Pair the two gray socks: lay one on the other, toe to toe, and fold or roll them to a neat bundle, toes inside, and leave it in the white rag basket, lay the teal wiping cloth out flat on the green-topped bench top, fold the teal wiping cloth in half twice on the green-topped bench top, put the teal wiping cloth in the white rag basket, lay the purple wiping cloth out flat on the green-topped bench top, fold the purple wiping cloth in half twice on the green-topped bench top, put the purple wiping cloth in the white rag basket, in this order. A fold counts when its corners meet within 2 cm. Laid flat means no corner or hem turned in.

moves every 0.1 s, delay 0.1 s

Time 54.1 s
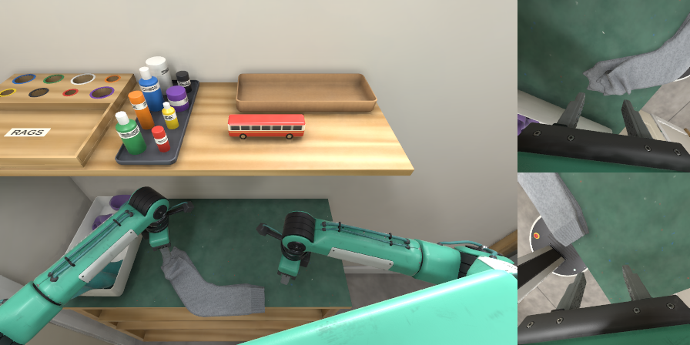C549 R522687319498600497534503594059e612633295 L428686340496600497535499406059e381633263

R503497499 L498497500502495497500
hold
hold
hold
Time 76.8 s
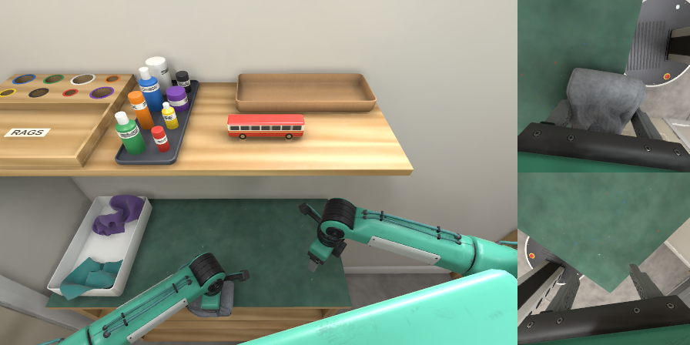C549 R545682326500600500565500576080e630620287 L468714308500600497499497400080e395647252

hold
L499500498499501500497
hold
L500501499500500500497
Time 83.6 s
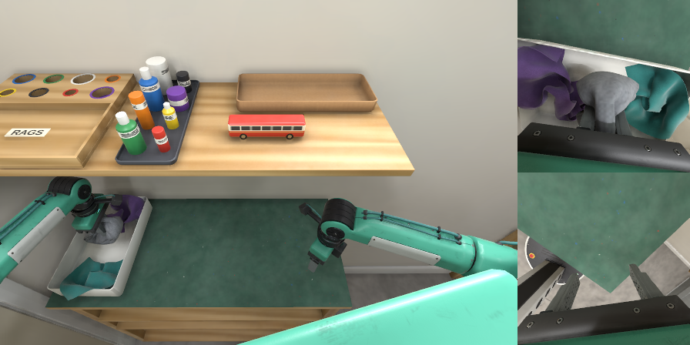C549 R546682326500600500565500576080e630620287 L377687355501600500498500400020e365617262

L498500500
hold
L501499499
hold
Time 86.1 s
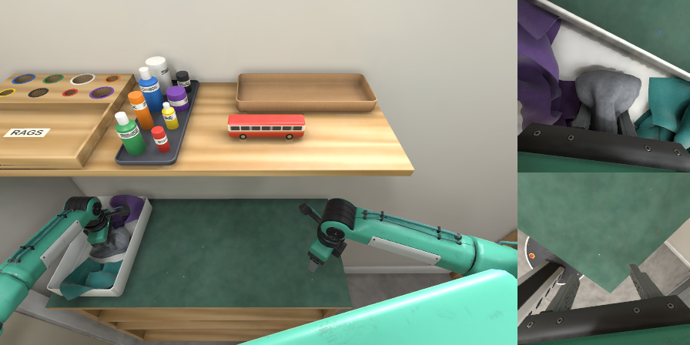C549 R545682326500600500565500576080e630620287 L373711356500600501522501403040e375625267

L500499499500500500521
hold
hold
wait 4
L500491499
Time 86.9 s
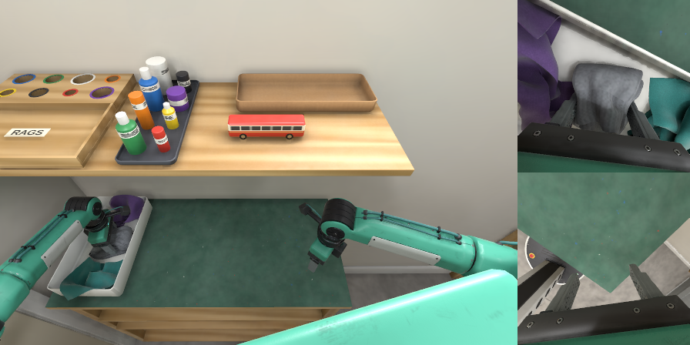C549 R545682326500600500565500576080e630620287 L373711356500600501523501403072e375625267

L500481499
L500469499
L501461498500501500493
L506460492500503500500
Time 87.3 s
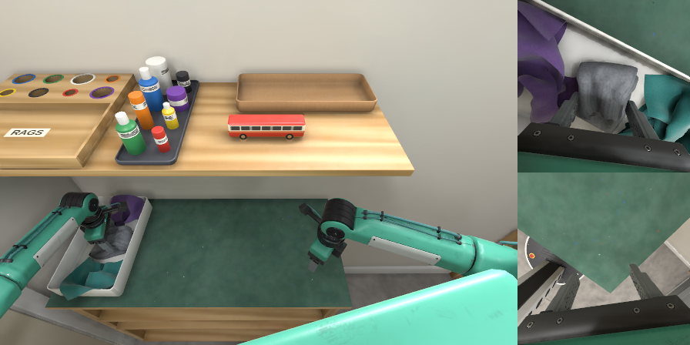C549 R545682326500600500565500576080e630620287 L373704356500600501523501403072e371623265

L511465483500506500478
L518475472500511500500
L523484465500515500492
L521491469499513499500
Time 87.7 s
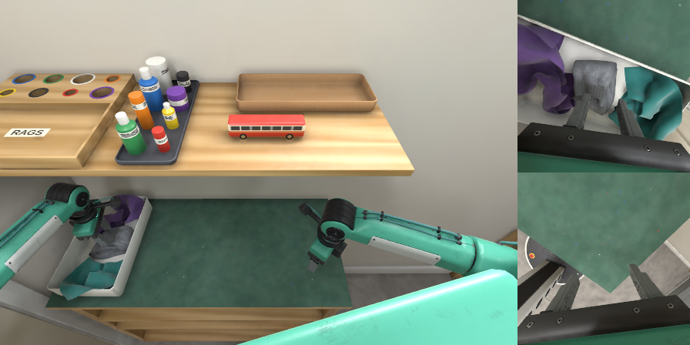C549 R545682326500600500565500576080e630620287 L378689349499600501513501401043e363619257

L515495478499509499500
L508499488
hold
hold
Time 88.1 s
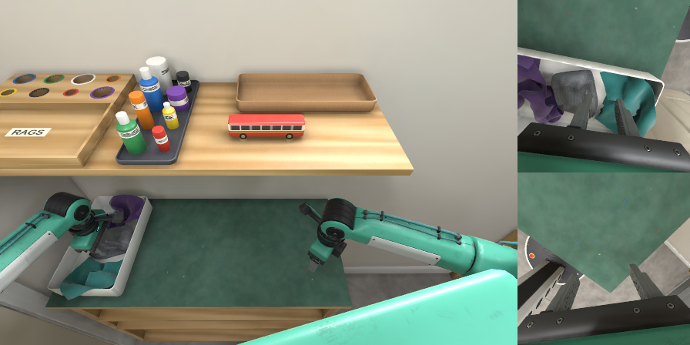C549 R545682326500600500565500576080e630620287 L384686339500600501499501400036e359618250

hold
L502505499499501500500
L505514500499502500497
L507525501498502500500
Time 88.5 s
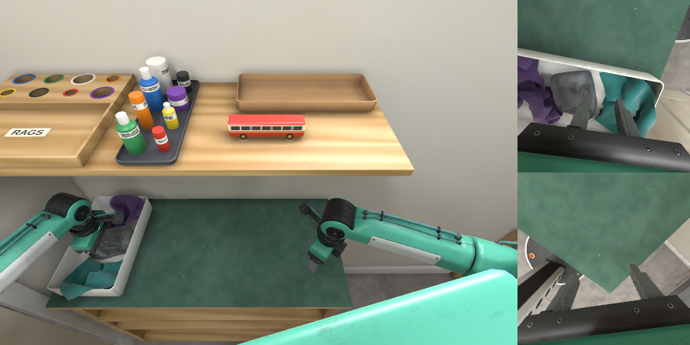C549 R545682326500600500565500576080e630620287 L384688339500600500498500400036e360618250

L507534501498502500500
L505536501499502500500
L502535499
L501530498
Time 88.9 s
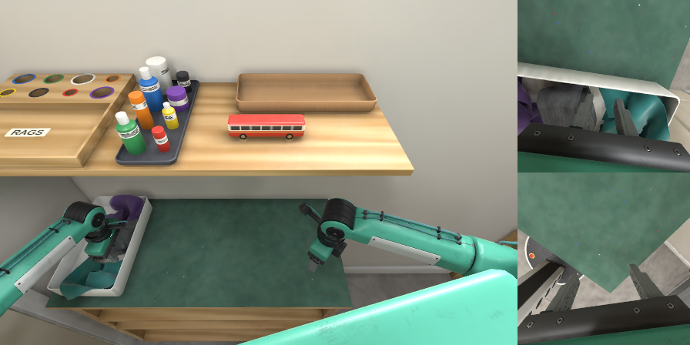C549 R545682326500600500565500576080e630620287 L387701340500600497495497400033e365623253

L500524498
L500516499
L500509499
hold
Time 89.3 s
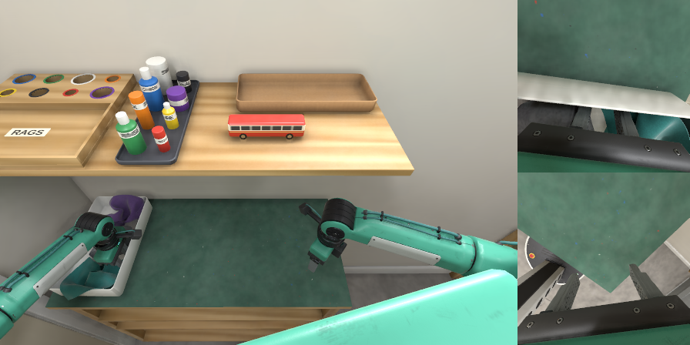C549 R545682326500600500565500576080e630620287 L387713340500600497495497400033e369627254

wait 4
L500501499
hold
L500501496
L500501494499500500490
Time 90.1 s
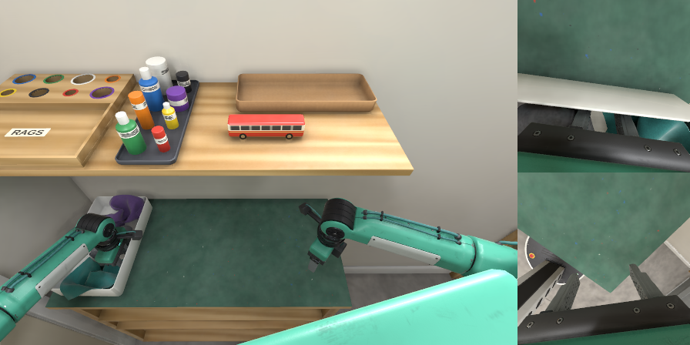C549 R545682326500600500565500576080e630620287 L387713340500600498495498400033e370627255

L500501492
L500501491500500500478
L500501492
L500501493500500500494
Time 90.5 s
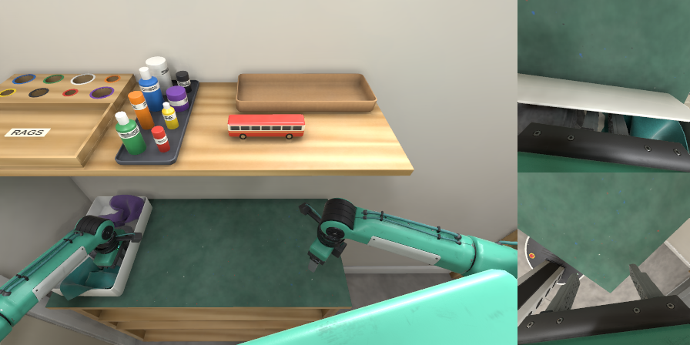C549 R545682326500600500565500576080e630620287 L387714338500600497495497400011e368627253

L500501495500500500494
hold
hold
hold
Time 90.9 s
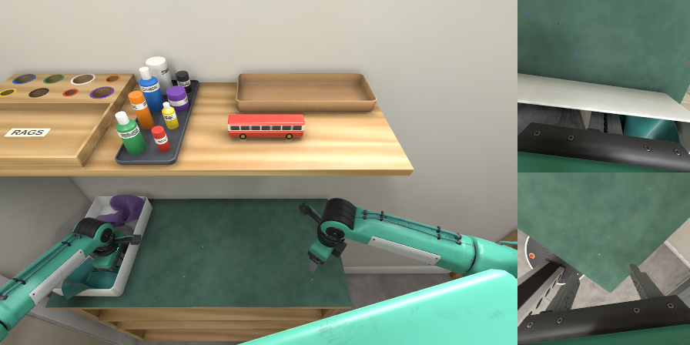C549 R545682326500600500565500576080e630620287 L387714337500600498495498400002e368627251

hold
L500502498
hold
L500501498
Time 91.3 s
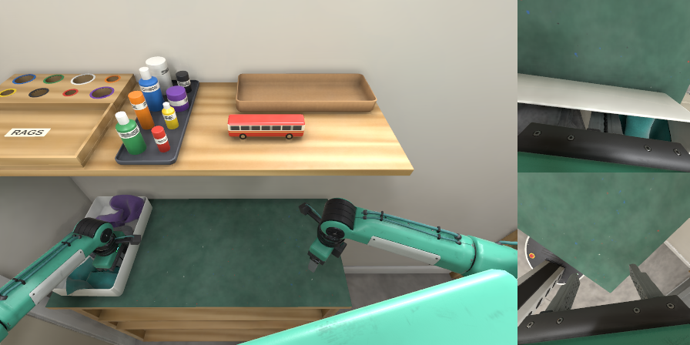C549 R545682326500600500565500576080e630620287 L387714337500600498495498400002e368627251

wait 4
L500502498
hold
L500501498
hold
hold
hold
L500502498
hold
L500501498
hold
hold
L500502498
hold
L500501498
hold
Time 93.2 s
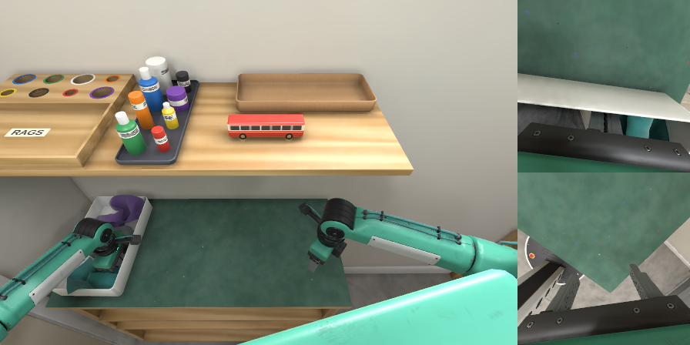C549 R545682326500600500565500576080e630620287 L387714336500600498495498400002e368627251

hold
hold
hold
L500502498
hold
hold
L500501498
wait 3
L500502499
hold
L500501498
hold
hold
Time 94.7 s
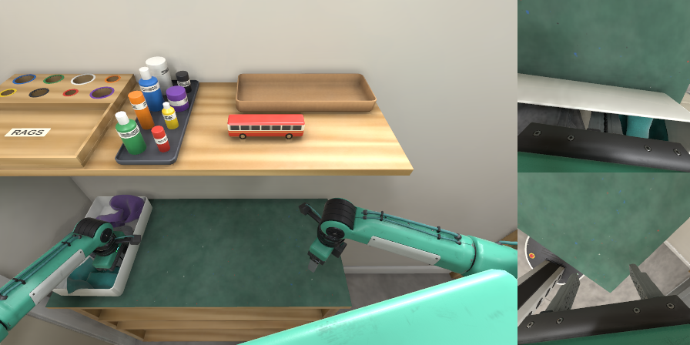C549 R545682326500600500565500576080e630620287 L387714336500600498495498400002e368627252

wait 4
L500502499
hold
hold
L500501498
hold
hold
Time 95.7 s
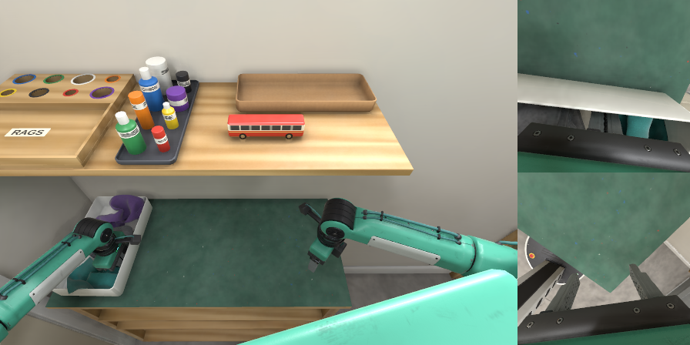C549 R545682326500600500565500576080e630620287 L387714336500600498495498400002e368627252

hold
L500497498
L499492498500499500500
L499484498501498500500
L499477497502498500500
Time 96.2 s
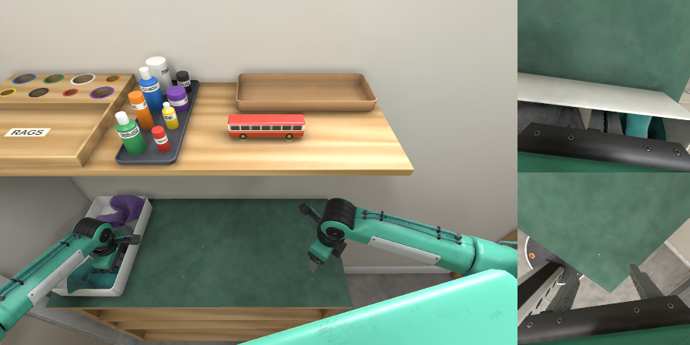C549 R545682326500600500565500576080e630620287 L387712336500600498495498400002e367627251

L499469496504498500500
L499464495505499500500
L499463494505499500500
L499464495506500500500
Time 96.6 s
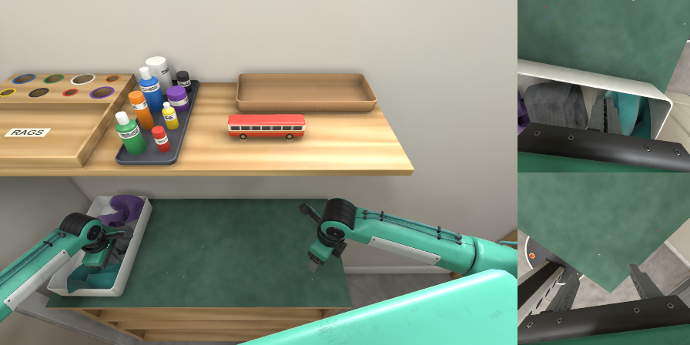C549 R545682326500600500565500576080e630620287 L386700335500600503498503400002e361622245

L499472496504500500500
L500482498502500500500
L500491499
L500497499501500500500
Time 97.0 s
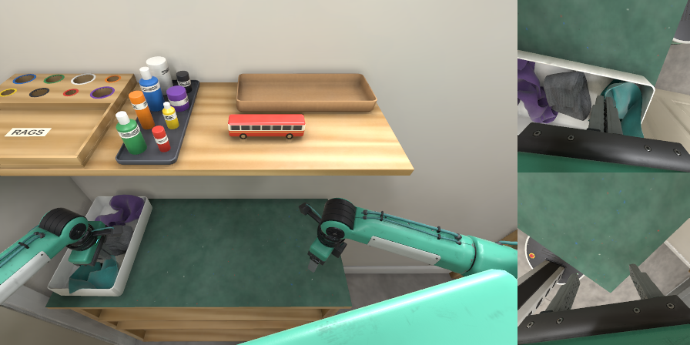C549 R545682326500600500565500576080e630620288 L386688333500600509498509400002e356617241

hold
hold
hold
L502491499503500500500
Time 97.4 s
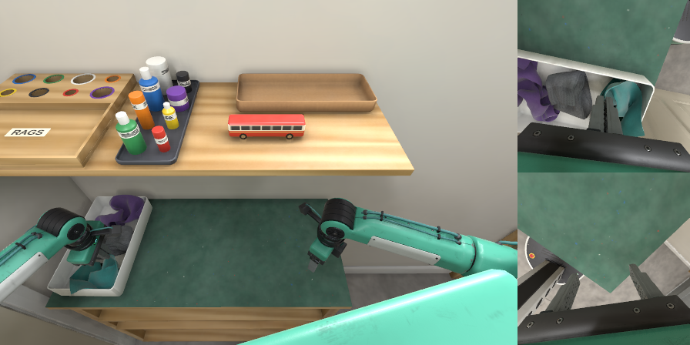C549 R545682326500600500565500576080e630620287 L386687333500599510498510401002e356617240

L502480499508500500500
L503467498515500500500
R499499499 L504457497520500500500
R495497501501498502500 L507450497523501499500
